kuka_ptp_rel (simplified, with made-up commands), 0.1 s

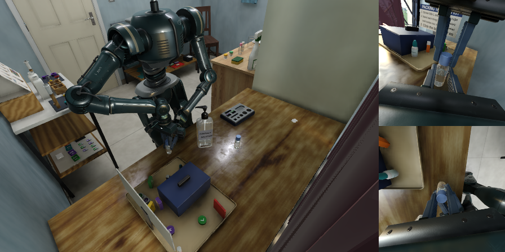R joints 48 67 -85 124 -123 73 144, 305 -265 78, 0 0 -100, -99 -14 0, 23. L joints 32 -4 -105 65 -85 -30 -51, 304 -263 42, 42 -90 -14, -91 -42 1, 26. Torso joints 452. Base. Camera 854 -678 744, -53 55 -65, 75 66 -5

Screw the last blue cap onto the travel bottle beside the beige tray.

R: PTP_REL {A1 -0.40, A2 0.20, A3 0.32, A4 -0.01, A5 -0.03, A6 -0.30, A7 2.03}
R: GRIP(34.7)
L: GRIP(20.7)
